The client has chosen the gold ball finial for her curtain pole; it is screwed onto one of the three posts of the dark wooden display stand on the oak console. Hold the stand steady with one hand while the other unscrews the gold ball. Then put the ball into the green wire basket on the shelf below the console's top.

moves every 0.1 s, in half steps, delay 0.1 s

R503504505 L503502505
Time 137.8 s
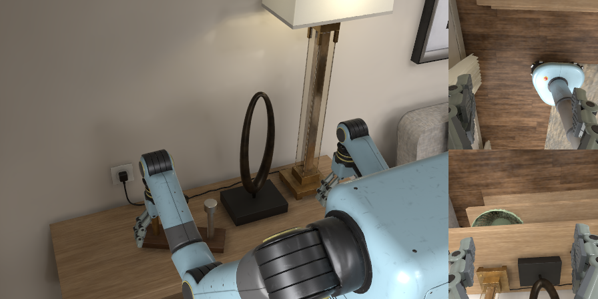C535 R596744530499600498406498466104e631715468 L469739484499600498593502536104e508709425

L497508512503498501500
L496502520504498503500
L496500520
L500502513503500501500
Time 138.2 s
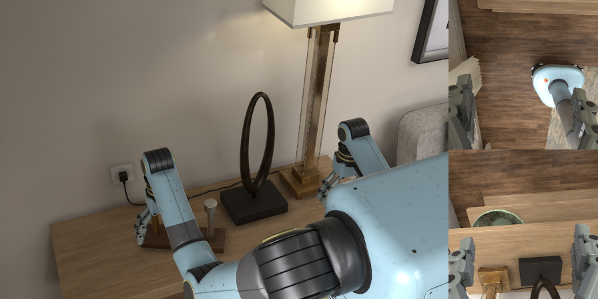C535 R595745530499600499406499465104e632715468 L469738486498600501593502537104e508709426

L499506507
L498508505
hold
hold
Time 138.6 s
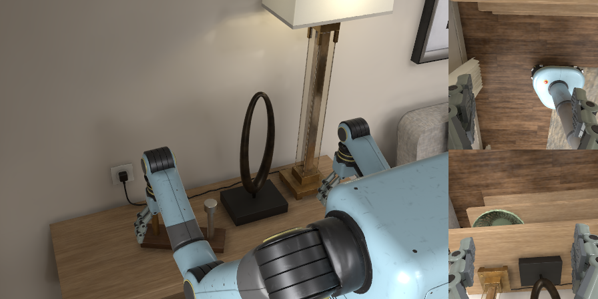C535 R596745530499600499406499465104e631715468 L469738486497600502593502536104e508709426

R490500525506504504468 L500498518503498501460
R481488540512510507500 L498486529509498505460
R473468550516522510500 L497472541512496507460
R466450554516532515500 L500462551515494508461
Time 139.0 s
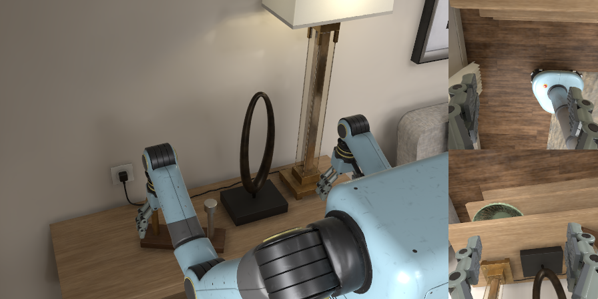C535 R593742534496600505404497471087e631714470 L469734489495600506593503537092e509708427

R460432556515540517500 L500448562518494509500
R459422559514546520500 L501440568521494512500
R459416559513548523500 L501438572524494513500
R461416554509548524500 L501438572526494512500
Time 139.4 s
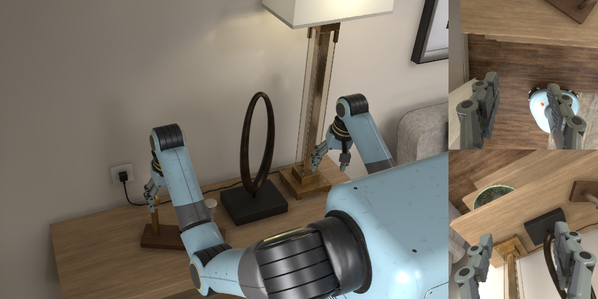C535 R585725545486597519401485503072e628709476 L469721501486597519591504541059e511704434

R463414548508548525500 L501434572527494511500
R465414548506546526500 L498432572528492513500
R465412548507546528500 L500432571528492513500
R464408550506546531500 L502432570528494513500
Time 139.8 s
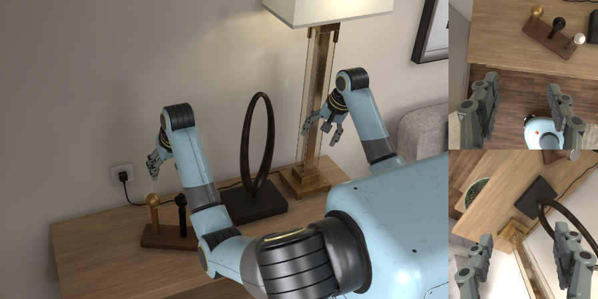C535 R578704555477592530413466537072e624700484 L470705515476590537589505546059e515700441

R465404548505544533500 L502430570530494512500
R466404545506544535500 L501430568530494512500
R467402542504544536500 L500428566530496512500
R468400540500542538500 L502428565530496512500
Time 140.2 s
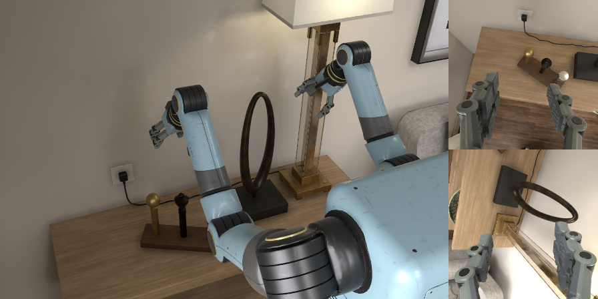C535 R571682563467584543442446561072e621690491 L471689529466577554587503549059e520695447

R469400537499540540500 L504428564530496512500
R471400536500540542500 L503426563530496512500
R474398534498540543500 L505426562532496511500
R474394530496538544500 L504424560533496513500
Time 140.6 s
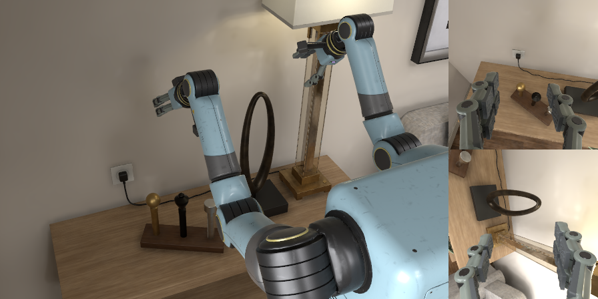C535 R565658570459573554483435574072e618679497 L472671541458559569586501551059e525689452

R473394528495536546500 L505424557532498516500
R475396527494534549500 L507422557532500516500
R477400526494532547500 L508426554529500515500
R480406523495528545500 L505428548527500514500
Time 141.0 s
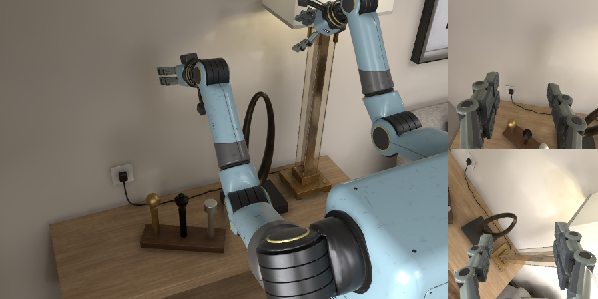C535 R560634574452560564527441576072e616667501 L475653552453536580586500551059e529684456

R483424519496522537500 L502444541523500511500
R487446515498514528500 L499462531518498509500
R492474511501508515500 L496484520511498504500
L495498513
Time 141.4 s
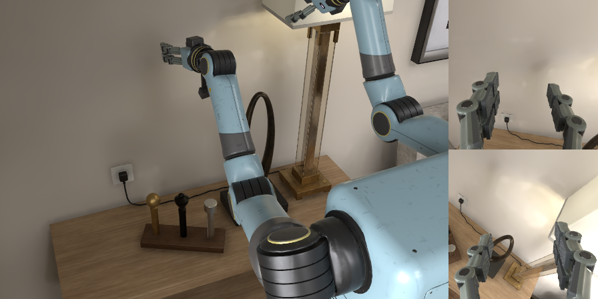C535 R557618576448549570552454572072e615658503 L477640558450519585586500550059e531680459

L494506510
R496504511
hold
hold
